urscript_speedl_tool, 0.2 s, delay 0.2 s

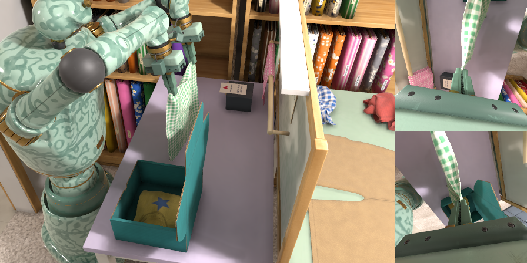R -74 607 872, 22 97 -10, 91 -24 -34, 2. L -18 606 1050, 23 97 -11, -91 25 33, 3. Base. Camera 944, 0 66 75, 100 0 0

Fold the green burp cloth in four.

speedl(in_tool([-0.023, 0.037, 0.002, 0.00, 0.07, -0.30]), a=5) # right
rq_move(246) # right
speedl(in_tool([0.019, 0.004, -0.008, 0.03, -0.06, -0.31]), a=5) # left
rq_move(244) # left
set_base([0.000, 0.000, 0.00])
